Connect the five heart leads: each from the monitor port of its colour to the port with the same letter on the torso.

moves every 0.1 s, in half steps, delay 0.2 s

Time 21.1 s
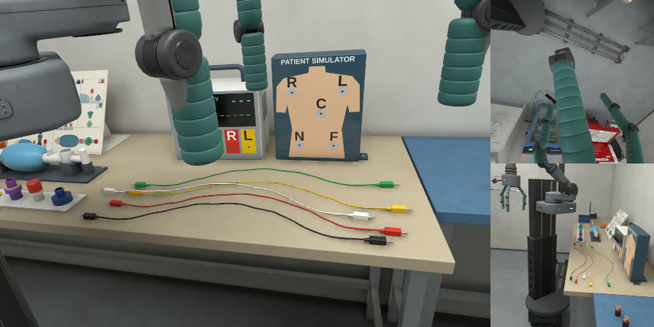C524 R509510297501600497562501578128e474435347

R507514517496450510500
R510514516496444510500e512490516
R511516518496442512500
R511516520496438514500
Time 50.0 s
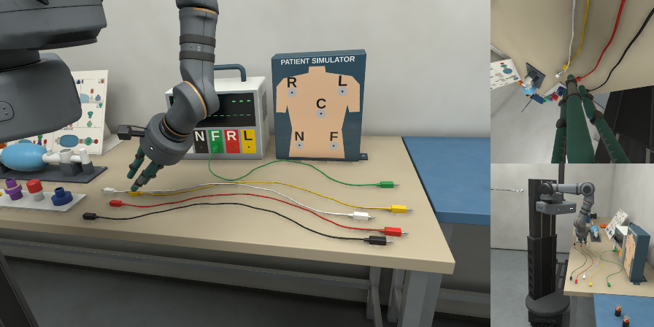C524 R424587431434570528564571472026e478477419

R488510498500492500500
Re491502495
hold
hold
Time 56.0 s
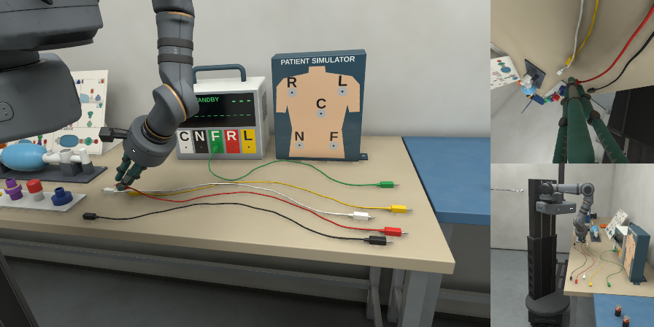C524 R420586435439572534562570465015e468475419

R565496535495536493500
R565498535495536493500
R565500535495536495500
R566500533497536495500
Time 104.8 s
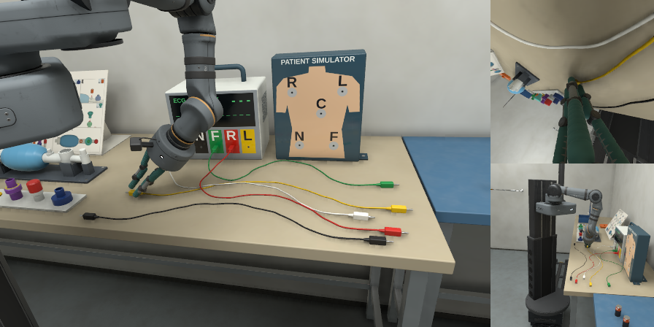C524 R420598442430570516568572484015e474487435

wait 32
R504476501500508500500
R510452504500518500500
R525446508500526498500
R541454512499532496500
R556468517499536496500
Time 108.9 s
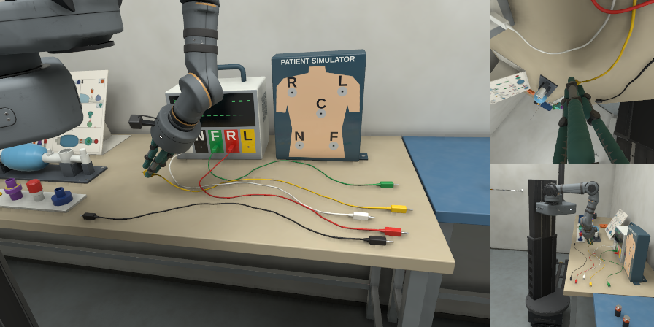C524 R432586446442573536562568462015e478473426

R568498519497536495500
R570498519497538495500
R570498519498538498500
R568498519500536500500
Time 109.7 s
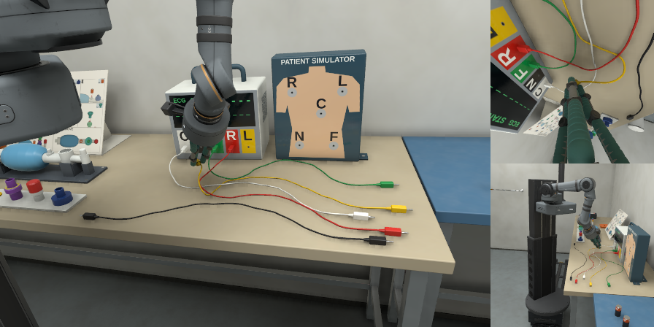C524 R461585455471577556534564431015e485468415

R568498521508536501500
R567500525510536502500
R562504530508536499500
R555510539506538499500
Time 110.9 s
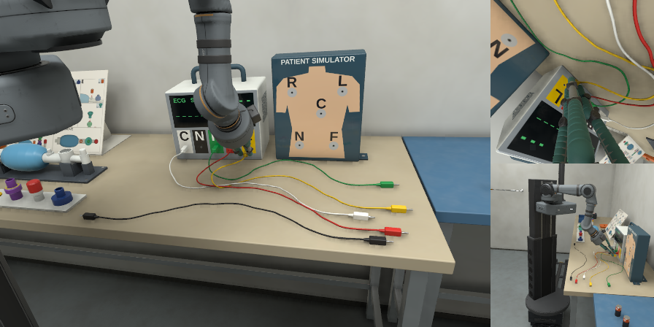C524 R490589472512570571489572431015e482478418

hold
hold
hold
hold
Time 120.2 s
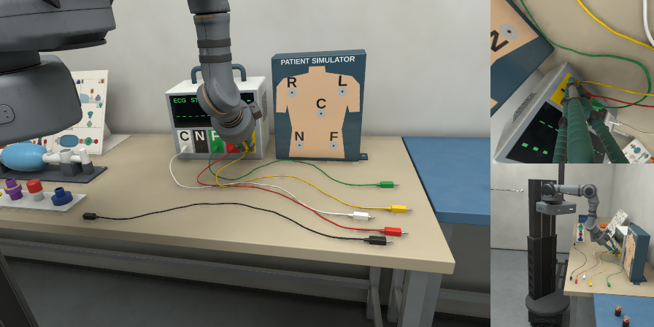C524 R492589480513569571488572432015e480479422

hold
R500498500
hold
R500500502
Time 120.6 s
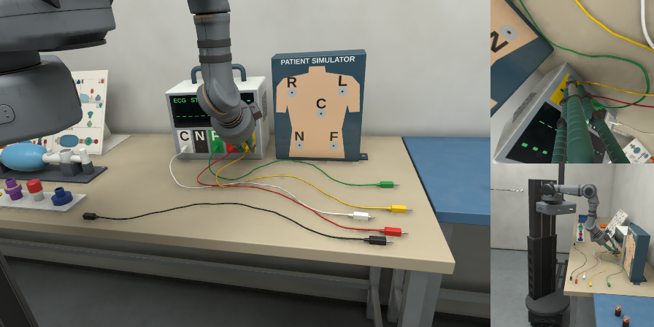C524 R492589479513569571488572432026e480479422

R497494495500498500500
R489474478498494502500
R476460458498486502500
R458462445498474500500
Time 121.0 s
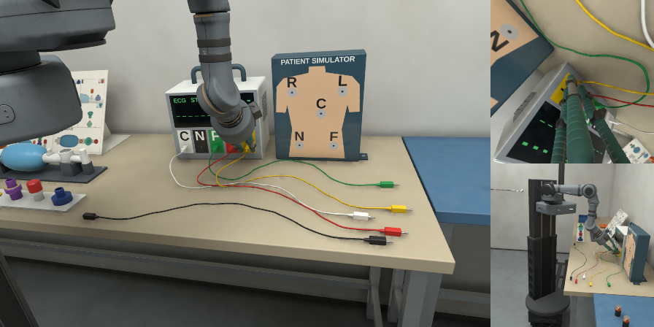C524 R491588478512570571489572431026e481476420

R440474442496466499500
R432490445494462501500
R429502446492460501500
R427506446490462500500
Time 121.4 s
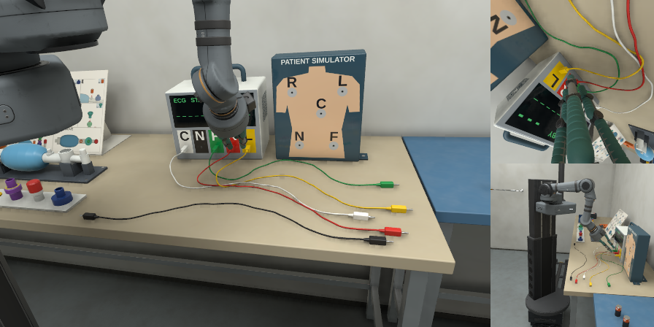C524 R483581468501571570500570429026e483469415

R427506446490462500500
R425508448492460499500
R425510448494460499500
R425508446494462499500
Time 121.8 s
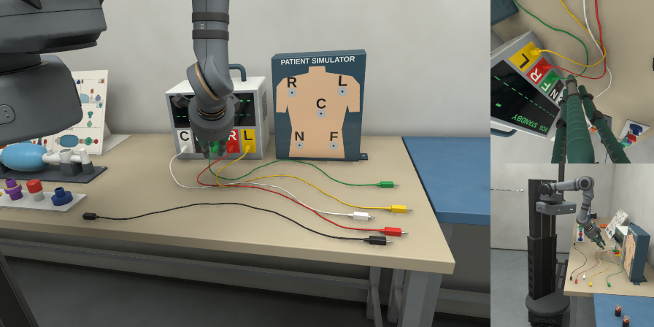C524 R468581457482575563520566427026e484466414

R426508444496462499500
R426506444500462502500e492510499
R425506446501462504500e492514499
R427506446503462505500
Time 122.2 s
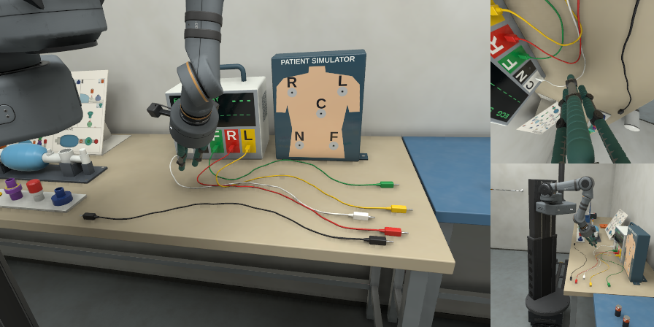C524 R452583445467578553541563434026e482467415

R429506448503462505500
R429506446503462507500
R427506446505462509500
R427506446505464509500
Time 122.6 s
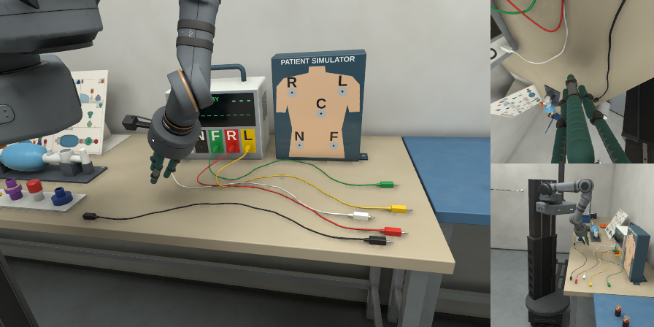C524 R437584433452576543556565449026e480471415

R429508448503464509500
R427510450503462507500e464528525
R430514459501464506500
R444518471499474504500
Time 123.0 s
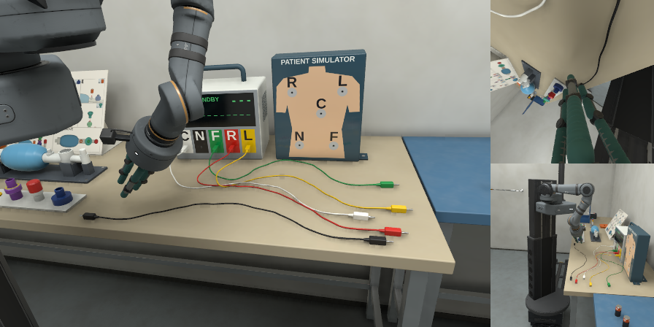C524 R421586422437571530564570468026e477478419

R462518486500482502500
R479512495500490500500
R492506499
hold
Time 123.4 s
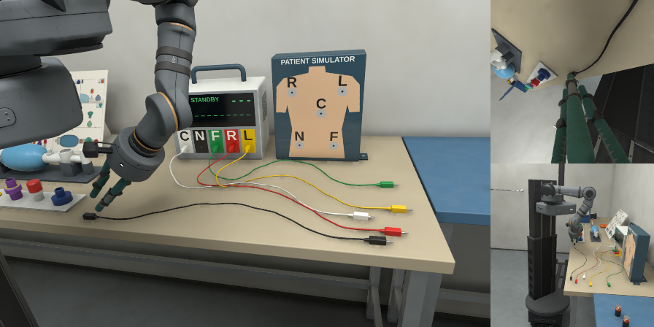C524 R409589415430569517567572482026e467484425

hold
hold
R476516508502498500500
R455530515
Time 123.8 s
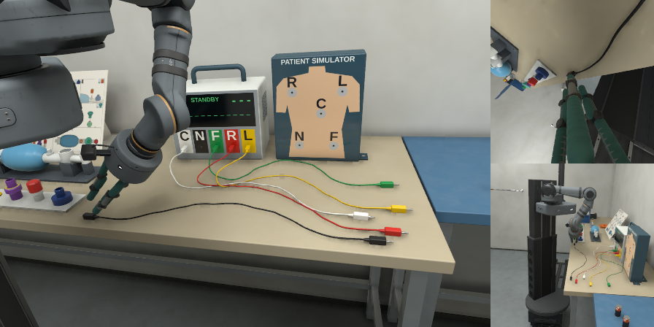C524 R408590415430569516567572483026e466484426

R460530512
R481524507
R494518501
R498512502500500500474
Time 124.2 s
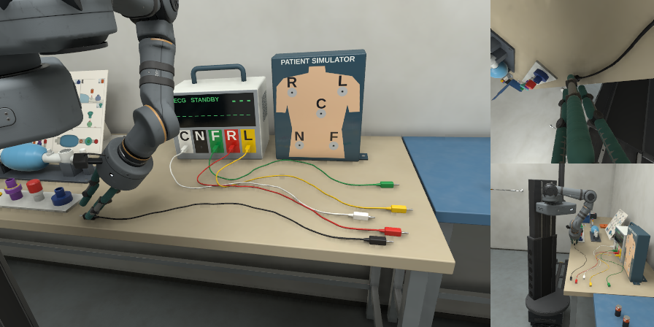C524 R401596417430569516568572484026e455490429

R498508502
R500508502
hold
hold
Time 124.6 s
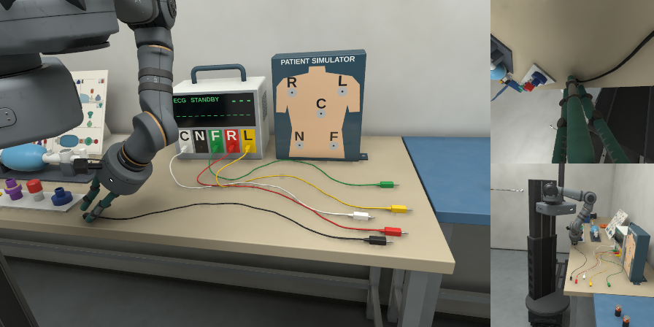C524 R400598417430569516568572484019e454492429

hold
hold
hold
hold
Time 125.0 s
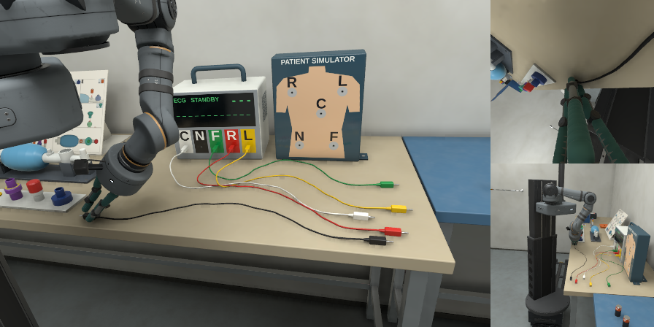C524 R400598417429569516567572484015e454493429

hold
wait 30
R504476503500510498500e497474483
R509452507500518498500
R519444519500526498500
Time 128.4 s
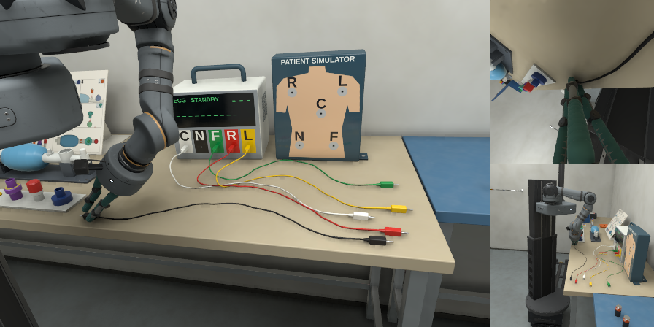C524 R401596418430570518567572482015e454491428

R531454533498534498500
R542468545499536496500
R547482548497536493500
R549490550497536493500
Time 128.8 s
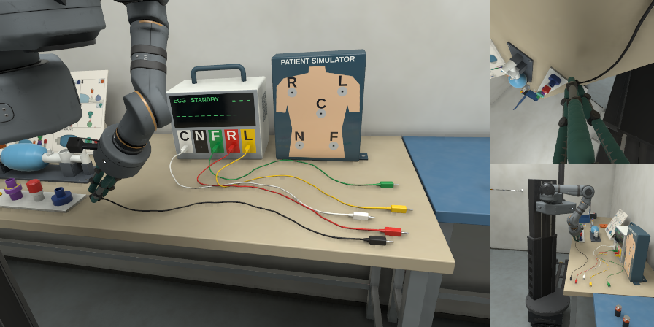C524 R407586424438572532564570467015e455479424

R551494550495536493500
R552498553495536493500
R552498553497538493500
R553498551499538496500
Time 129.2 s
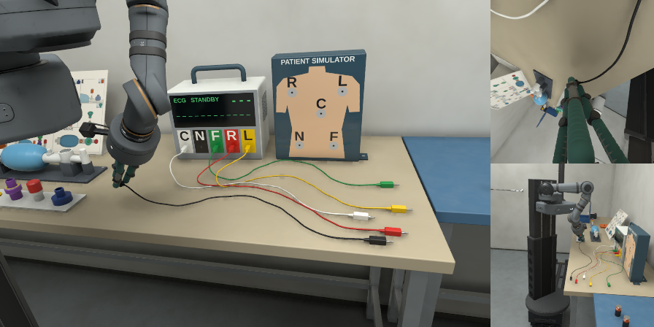C524 R416585434450575543557566450015e456474422

R553496551498538498500
R553496551500538500500
R552498553502536500500
R553496551506536501500
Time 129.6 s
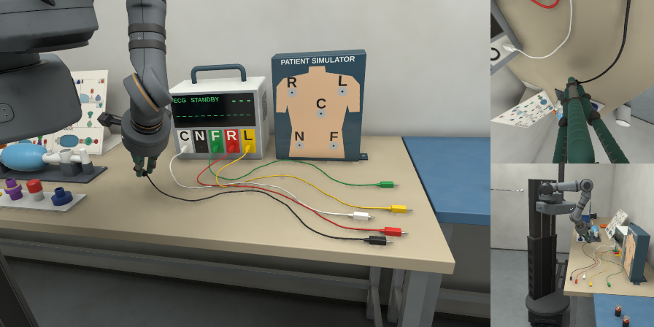C524 R428584445465577553542563435015e456471421

R553496551508538501500
R551496550508538501500
R549498550508536501500
R549502552510536502500
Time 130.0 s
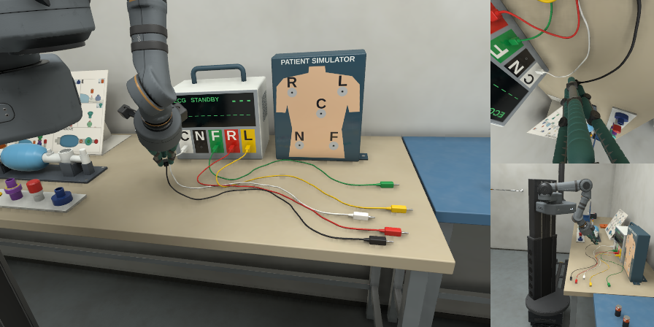C524 R440584458483574565519567428015e455471420

R546504556510536500500
R540510557508536499500
R531516558504536499500
R521520550502528498500
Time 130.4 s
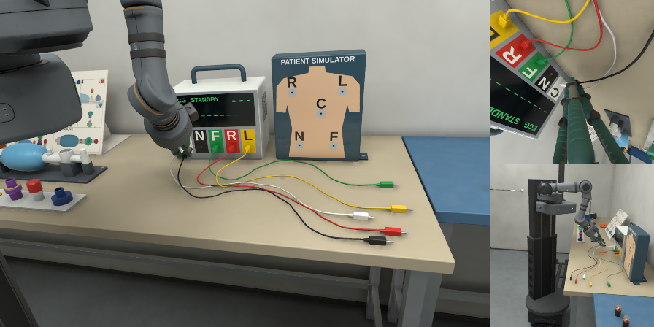C524 R449584468498570571502571430015e452473420

R510518538500518500500
R505510521500508500500
hold
hold
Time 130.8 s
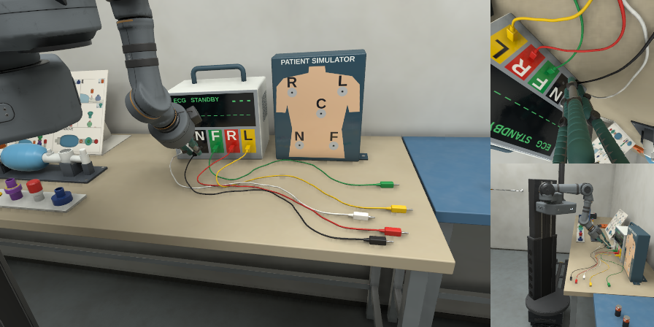C524 R454588478511569571489572432015e446478424

hold
hold
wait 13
R502502502500502500500
R503504507
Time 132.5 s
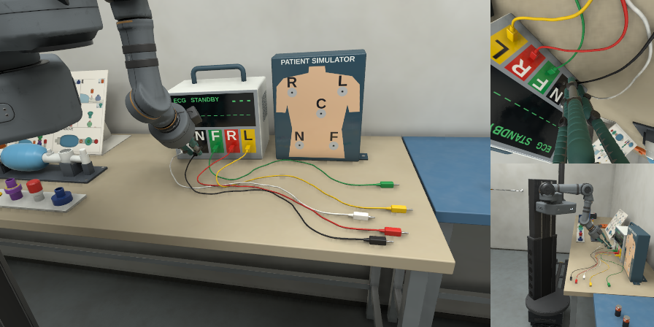C524 R454588478511569571490572432015e446478424

R502504510500502500500
R502502510
R502500510
R502500510
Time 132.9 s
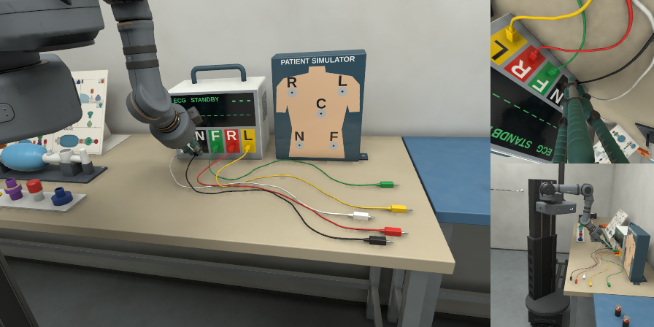C524 R454589479512569571489572432015e446479424

R502500512
R502500512
R502500510
R500498510
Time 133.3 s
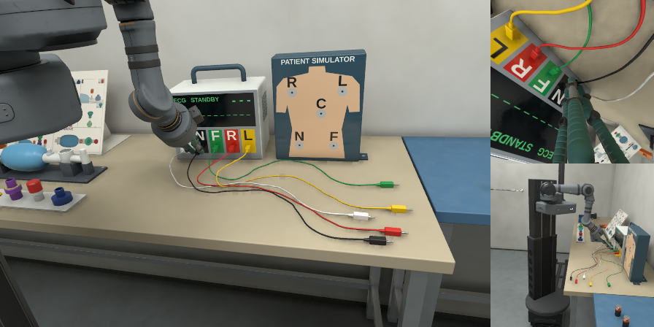C524 R454589482512569571489572432015e446479425

R501498516
R501498516
R502498514502500498500
R501498516504500499500
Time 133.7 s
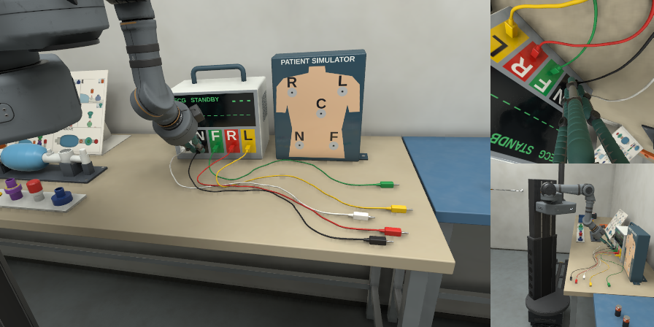C524 R455589484512569571489572432015e446479426

R501496520
R500496524506498501500
R500496526506498499500
R500494524506498499500
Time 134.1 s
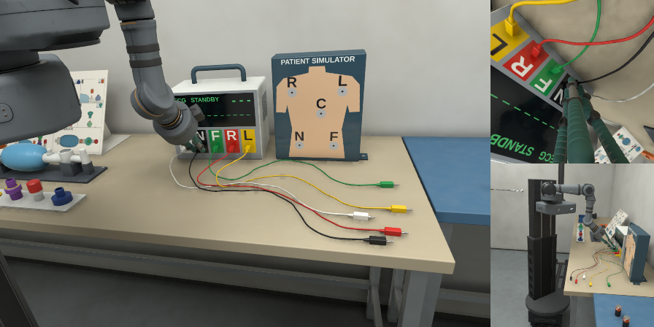C524 R455589485513569571489572432015e446479427

R499494530
R501492535508498499500
R502492539
R501504504500500500500
